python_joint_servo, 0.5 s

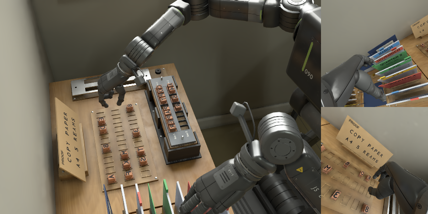R joints 80 49 -82 82 -126 60 -130, 619 -308 107, -1 0 -100, 99 -15 -1, 15, tips 15 26 124, 15 68 126, 6 44 74, -10 40 66, -21 39 60. L joints 78 37 -40 97 52 -105 37, 551 229 324, -1 0 -100, -100 0 1, 96, tips 15 12 123, 21 -106 124, 4 -106 125, -13 -107 122, -28 -104 102. Torso joints 281. Base. Camera 777 508 1015, -25 -61 -75, -93 37 1
right.servo_j([1.390, 0.851, -1.435, 1.438, -2.190, 1.056, -2.269])
right.gripper.move(0.015)
right.move_thumb(0.015, 0.026, 0.124)
right.move_index(0.015, 0.068, 0.126)
right.move_middle(0.006, 0.044, 0.074)
right.move_ring(-0.010, 0.040, 0.066)
right.move_little(-0.021, 0.039, 0.060)
left.servo_j([1.368, 0.649, -0.698, 1.698, 0.911, -1.828, 0.650])
left.gripper.move(0.096)
left.move_thumb(0.015, 0.012, 0.123)
left.move_index(0.021, -0.106, 0.124)
left.move_middle(0.004, -0.106, 0.125)
left.move_ring(-0.013, -0.107, 0.122)
left.move_little(-0.028, -0.104, 0.102)
torso.move(0.281)
base.move(0.000, 0.000, 0.000)

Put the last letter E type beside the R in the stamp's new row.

right.servo_j([1.327, 0.721, -1.445, 1.133, -2.165, 0.889, -2.403])
right.move_index(0.015, 0.068, 0.125)
right.move_middle(0.006, 0.044, 0.075)
right.move_little(-0.022, 0.040, 0.059)
left.servo_j([1.368, 0.650, -0.697, 1.701, 0.912, -1.829, 0.652])
